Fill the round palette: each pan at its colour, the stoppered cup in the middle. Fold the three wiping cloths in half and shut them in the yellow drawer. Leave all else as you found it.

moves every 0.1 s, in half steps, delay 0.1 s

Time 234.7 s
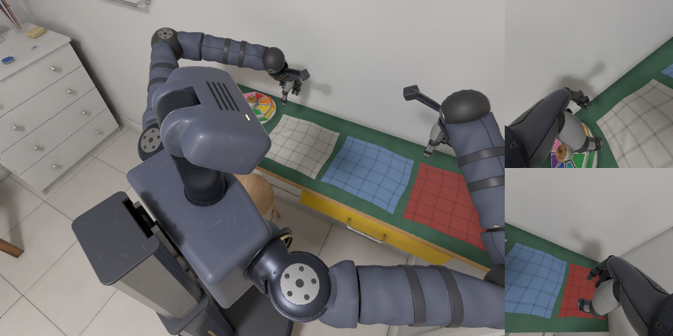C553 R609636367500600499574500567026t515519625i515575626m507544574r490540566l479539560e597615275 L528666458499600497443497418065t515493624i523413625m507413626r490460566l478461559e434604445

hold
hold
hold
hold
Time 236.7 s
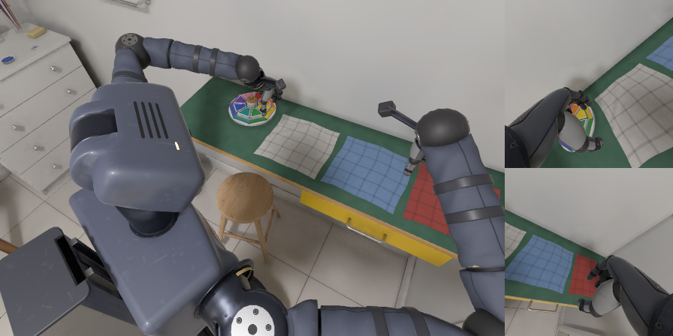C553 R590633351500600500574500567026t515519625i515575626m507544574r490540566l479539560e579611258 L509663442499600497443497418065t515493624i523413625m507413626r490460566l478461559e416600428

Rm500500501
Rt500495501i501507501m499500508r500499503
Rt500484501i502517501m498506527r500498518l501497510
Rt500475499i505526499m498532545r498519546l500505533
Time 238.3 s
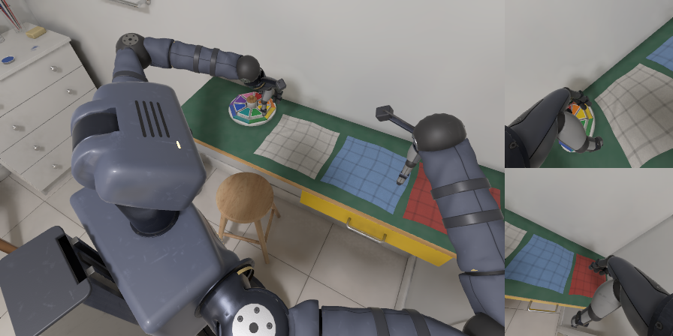C553 R590635350501600501573498568092t515494624i521599625m504602625r488603622l472602604e579613256 L509663442499600497443497418065t515493624i523413625m507413626r490460566l478461559e416600428

R480560480511494490500t500511500i500488500m500488500r500489500l500490503
R478560479511494490500t500512500i500488500m500488500r500489500l500491502
R481562478512492489500t500514500i500488500m500488500r500489500l500486501
R481562478512492489500t500511500i500488500m500488500r500488500l500486500
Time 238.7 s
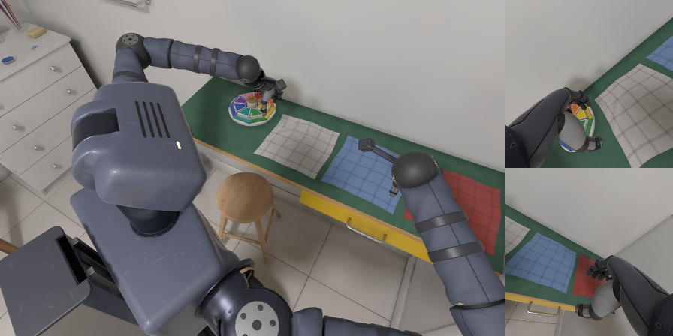C553 R586646347508599508570489570061t515510624i521584625m504588625r488589622l472589608e578620246 L509663442499600497443497418065t515493624i523413625m507413626r490460566l478461559e416600428

R480562480511494490500t500509500i500488500m500488500r500488500l500488500
R480562480511494490500t500507500i500494500m500488500r500488500l500495500
R480562480511492490500t500503500i500496500m500495500r500494500l500495500
R480562480513492491500t501499500m501500500r500495500e480518457
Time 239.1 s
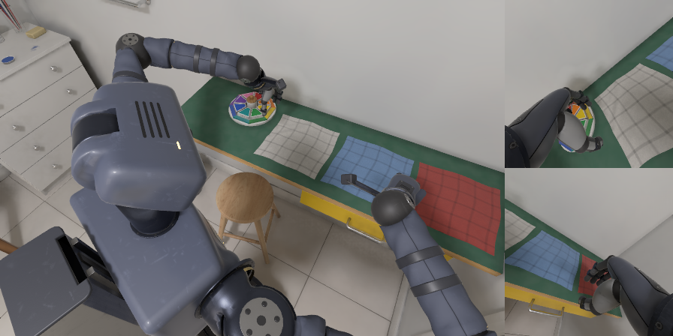C553 R582659343516597517565477572032t515523625i521568626m504572625r488574622l472573609e574626236 L509663442499600497443497418065t515493624i523413625m507413626r490460566l478461559e416600428

R481564478513494491500t501507498i500495499m500498499
R481564478514494490500t500502500i501500500m500498500
R480564483514492490500t500507498i500497499m500498499
R484564485514492490500t501513496i500494498m500496499
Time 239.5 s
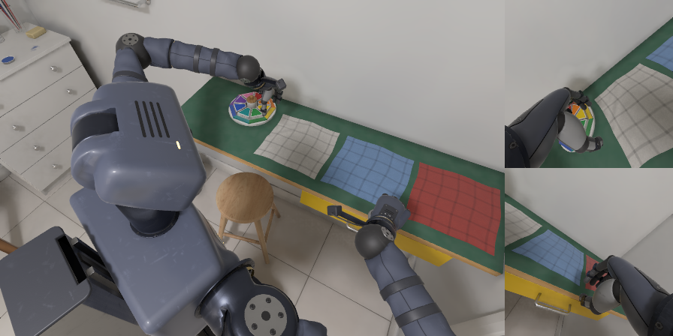C553 R578673339521594526559466573023t515528624i521564625m504568625r488567622l472569609e570631228 L509663442499600497443497418065t515493624i523413625m507413626r490460566l478461559e416600428

R488566490513494491500t500498500i500502500m500499500
R490566496514494490500
R493568503514492490500t499491503m500502501
R498568506514492490500
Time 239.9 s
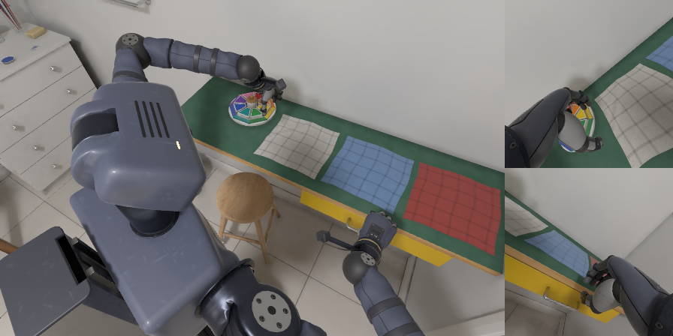C553 R575688336527588538552453572020t515531623i521565625m504565625r488567622l472569609e567637224 L509663442499600497443497418065t515493624i523413625m507413626r490460566l478461559e416600428

R502566511514494490500e499536516
R505564515514494490500
R505558515513494491500
R504554512511494493500
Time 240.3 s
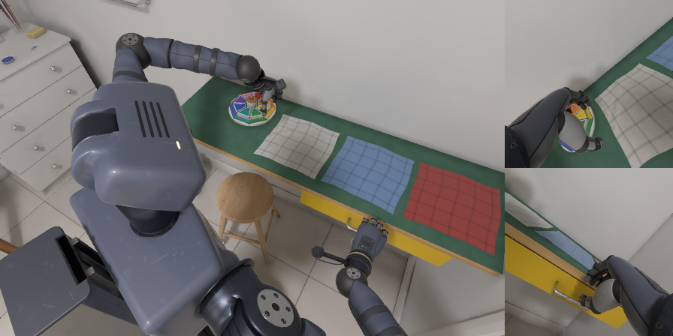C553 R575703339531582548544443569025t515527625i521566625m504567625r488567622l472569609e566645227 L509663442499600497444497418065t515493624i523413625m507413626r490460566l478461559e416599428

R504538509510496495500
R500526507508498495500
R501512503
hold
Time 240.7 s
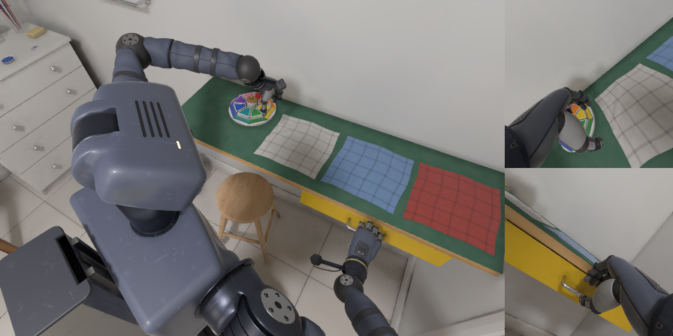C553 R576712341533577555540436566025t515527625i521566625m504567625r488567622l472569609e565652229 L509663442499600497443497418065t515493624i523413625m507413626r490460566l478461559e416599428

hold
R500500500
hold
R502504504
R503510507
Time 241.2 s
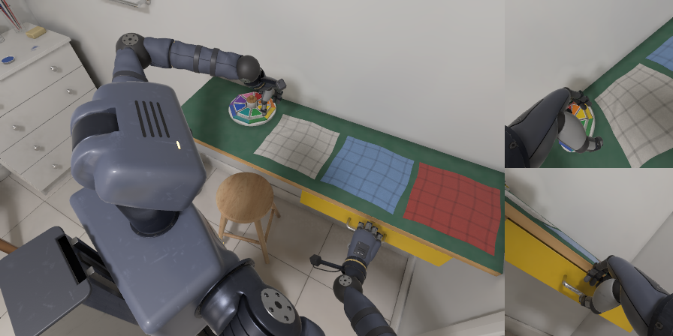C553 R576712342533576555539436566025t515527625i521566625m504567625r488567622l472569609e565653229 L509663442499600497443497418065t515493624i523413625m507413626r490460566l478461559e416600428

R505514510
R507516511
R507518511
R507518511
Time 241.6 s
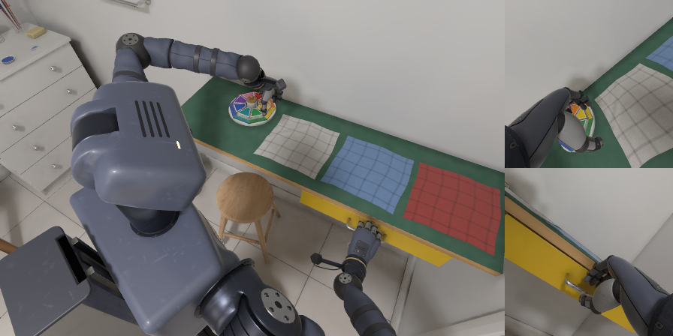C553 R577715344533577555539436566025t515527625i521566625m504567625r488567622l472569609e565655232 L509663442499600497443497418065t515493624i523413625m507413626r490460566l478461559e416599428

R507516511
R507516511
R506512509
R503508507
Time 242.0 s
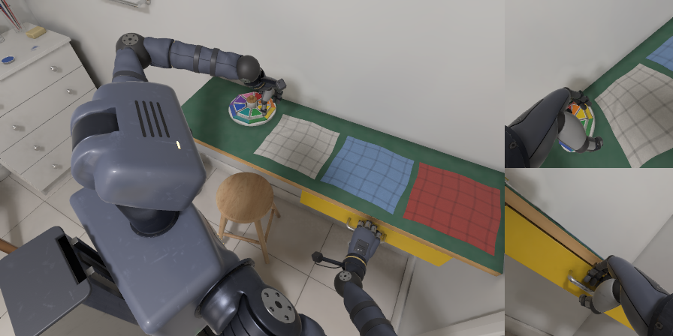C553 R579719346533577555539436566025t515527625i521566625m504567625r488567622l472569609e565658234 L509663442499600497443497418065t515493624i523413625m507413626r490460566l478461559e416599428

hold
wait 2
Rt500507500i500496500m500495500r500494500l500495500
hold
Rt500507500i500496500m500495500r500494500l500495500
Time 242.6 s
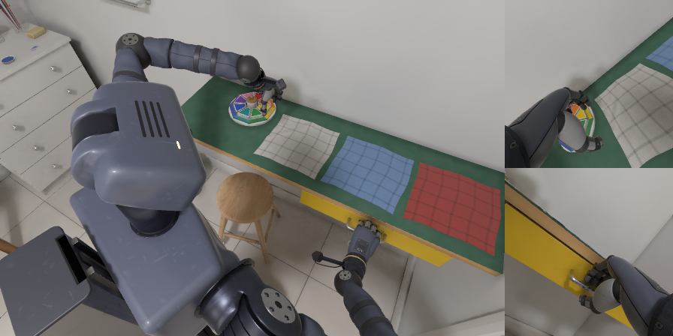C553 R579720347533577555539436566022t515528625i521566625m504565625r488566622l472568609e565659235 L509663442499600497443497418065t515493624i523413625m507413626r490460566l478461559e416600428

Rt500506500i500496500m500495500r500494500l501495500
Rt500505500i500496500m500495500r500494500l501495500
Rt500506500i500496500m500495500r500494499l500495500
Rt500501499i500496500m500495500r500499499l500495500
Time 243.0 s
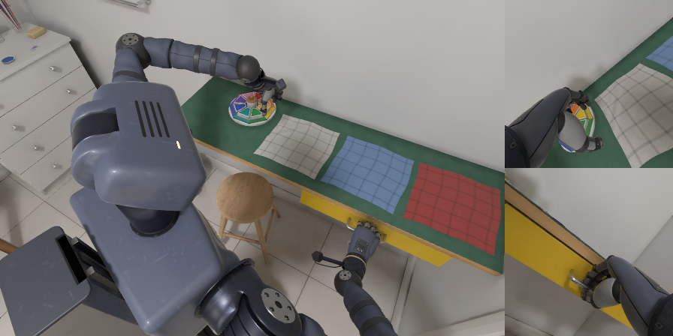C553 R579720347533577555539436566009t515536625i521561625m504559625r488558622l472562609e565659235 L509663442499600497443497418065t515493624i523413625m507413626r490460566l478461559e416600428

Ri500496500m500495500l500495500
Ri500495500m500500499l500495500
Ri500495500
R498500499i500499500m500498499l500497500
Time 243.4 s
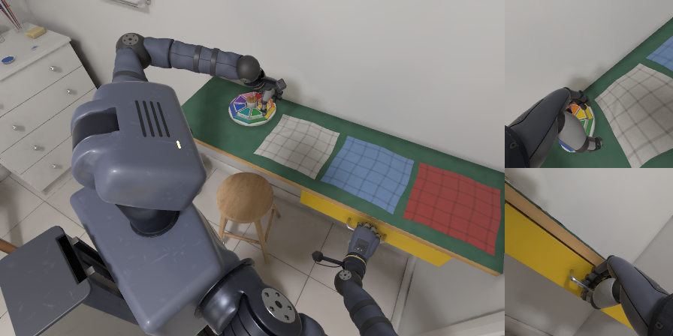C553 R579720347533577555539436566005t515536625i521555626m504555626r487557622l472555609e565659235 L509663442499600497444497418065t515493624i523413625m507413626r490460566l478461559e416600428

Rt502514495i499494497m500493498r500498499l500497500
Rt503527489i499488494m501490497r500497499
Rt505534483i498483492m501489495r501495498l501498499
Rl501497499
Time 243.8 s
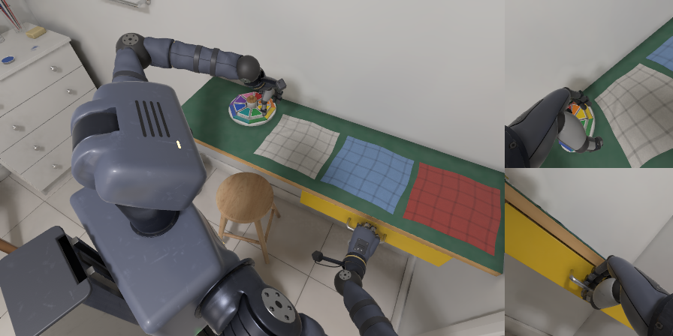C553 R579720347533576555539436566002t515537624i521554625m504554625r487557621l472552609e565659235 L509663442499600497444497418065t515493624i523413625m507413626r490460566l478461559e416599428

Rt504532484
Ri503484493
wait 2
R498496496
R495496492
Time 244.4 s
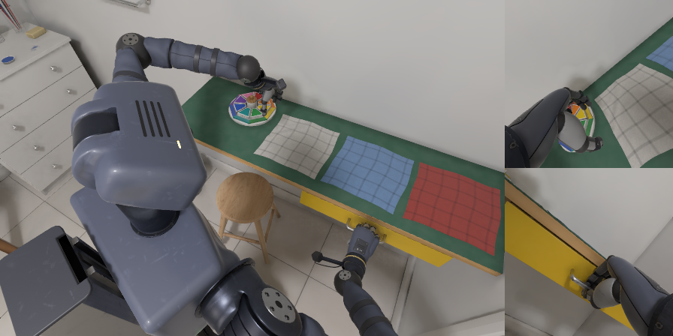C553 R579720347534577555539436566000t515539624i518552624m504552625r488556621l472553610e565659236 L509663442499600497444497418065t515493624i523413625m507413626r490460566l478461559e416599428

R491496485e503490492
R487496480
R486496474
R482496469
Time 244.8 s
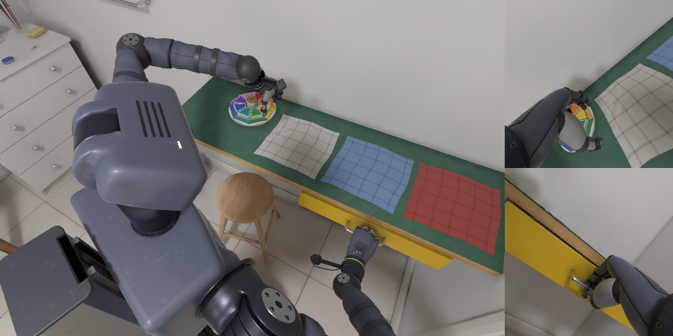C553 R578720344534577555538436566000t515539624i518552624m504552625r488556621l472553610e565658234 L509663442499600497443496418065t515493624i523413625m507413626r490460566l478461559e416600428

R479496466t503532484m500493496r500497499l501495498
R478496464
R479496463
R479496463
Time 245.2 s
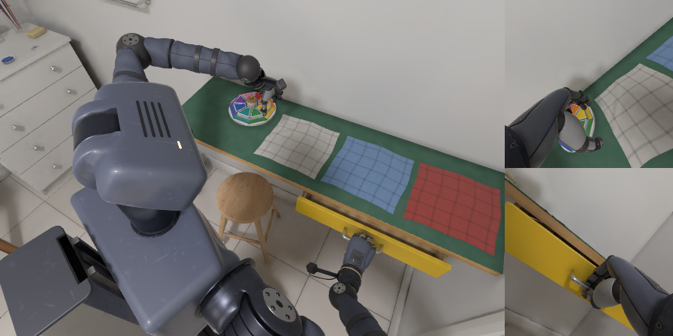C553 R574720338534577555538436566000t515539624i518552624m504551625r488555621l472553610e563656229 L509663442499600497443497418065t515493624i523413625m507413626r490460566l478461559e416600428

R480496464
R478496464
R479496463
R479496463
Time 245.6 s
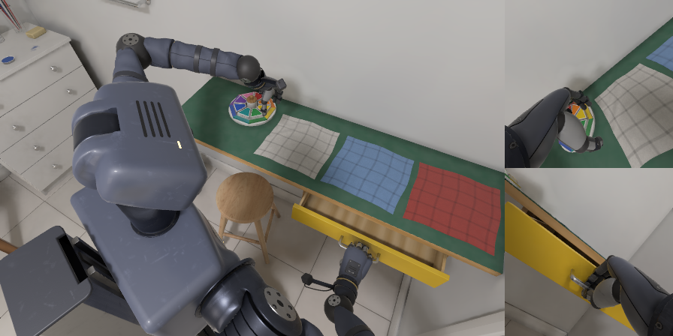C553 R569720331533577555538436566000t515539624i518552624m503551625r488555621l472552610e561653224 L509663442499600497444496418065t515493624i523413625m507413626r490460566l478461559e416600428

R479496463t503532484m501494497
R479496463
R479496463
R481496467
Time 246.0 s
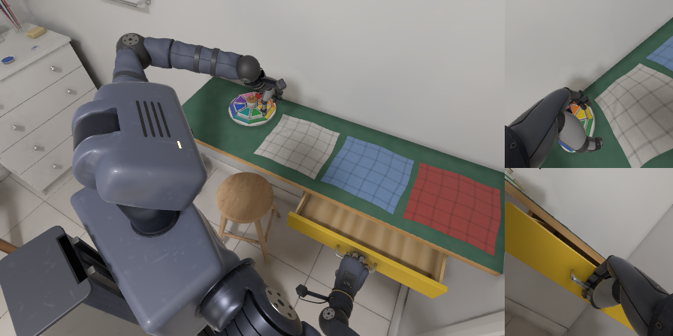C553 R565720324533577555538436566000t515539624i518552624m504551625r488555621l472552610e559651219 L509663442499600497443496418065t515493624i523413625m507413626r490460566l478461559e416600428

R484496473
R488496481
R493496489
hold
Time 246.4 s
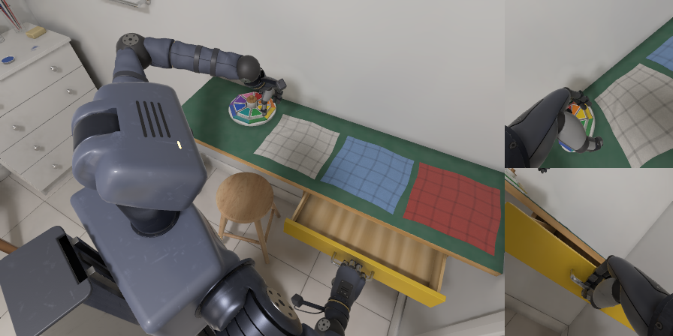C553 R562720317533576555538436566000t515539624i518552624m504551625r488555621l472552610e558649217 L509663442499600497443497418065t515493624i523413625m507413626r490460566l478461559e416600428

hold
hold
R498496496
R495496492
R493496489
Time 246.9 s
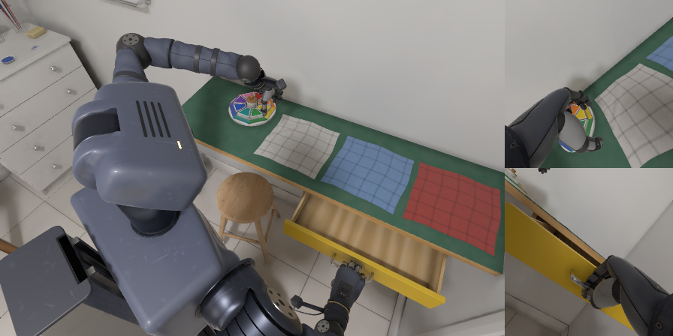C553 R561720317533576555538436566000t515539624i518552624m504551625r488555621l472552610e558648216 L509663442499600497443497418065t515493624i523413625m507413626r490460566l478461559e416600428

R492496486
R492496486t502532484m500495497r500498499l500495498
R493496489
R493496489
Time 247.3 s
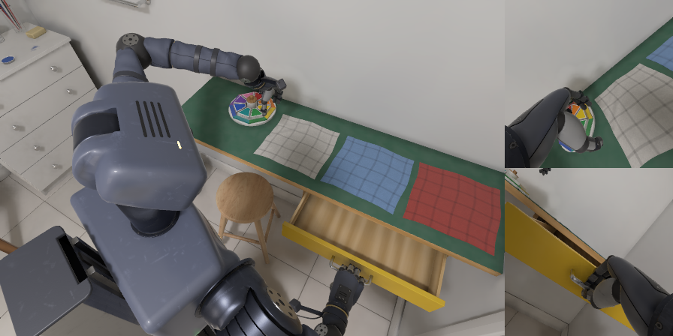C553 R560720315533577555538436566000t515539624i518552624m504551625r488555621l471553610e558648215 L509663442499600497443497418065t515493624i523413625m507413626r490460566l478461559e416600428

R493496489
R494496487
R494496487
R494496487
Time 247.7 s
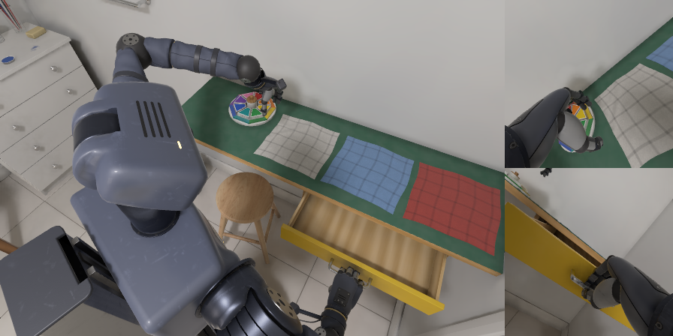C553 R558720313533577555538436566000t514539624i518552624m503551625r487555621l471553610e557647214 L509663442499600497443497418065t515493624i523413625m507413626r490460566l478461559e416600428

R494496487
R494496487
R493496489
R493496489
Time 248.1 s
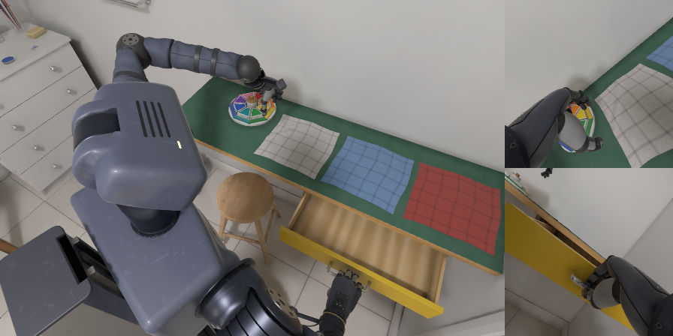C553 R557720311533577555538436566000t514539624i518552624m503551625r487555621l471553610e557646213 L509663442499600497443497418065t515493624i523413625m507413626r490460566l478461559e416600428

R494496487t501532484m501496498r500499500l500494498
R494496487
R494496487
R494496487
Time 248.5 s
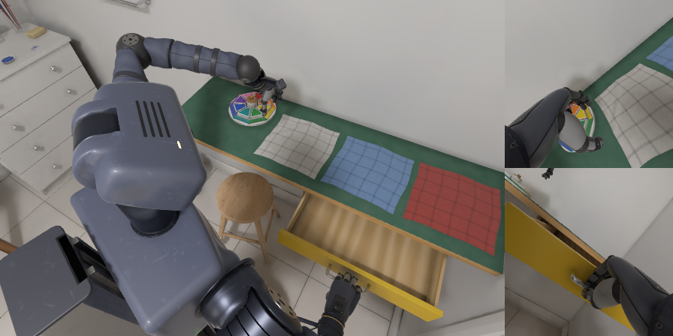C553 R556720308533576555538436566000t514539624i518552624m504551625r487556621l471553610e556645213 L509663442499600497443497418065t515493624i523413625m507413626r490460566l478461559e416600428

R494496487
R494496487
R494496487
R494496487
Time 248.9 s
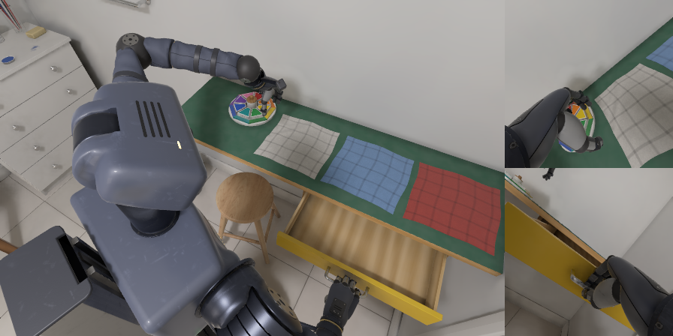C553 R555720306533577555538436566000t514539624i518552624m504551625r487556621l471553610e556644212 L509663442499600497443497418065t515493624i523413625m507413626r490460566l478461559e416600428

R494496487
R494496487
R494496487
R494496487
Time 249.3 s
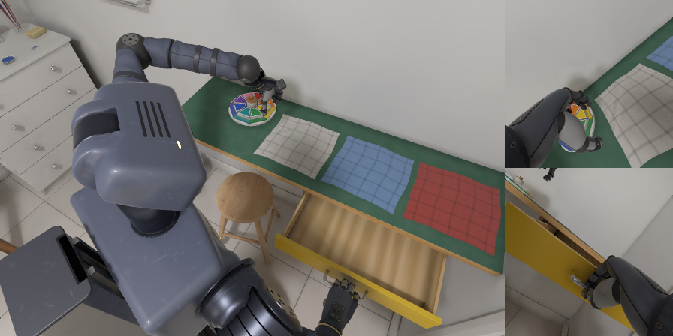C553 R553720304533577555538436566000t514539624i518552624m504551625r487556621l471553610e555643211 L509663442499600497443497418065t515493624i523413625m507413626r490460566l478461559e416600428

R494496487
R494496487
R494496487
R494496487
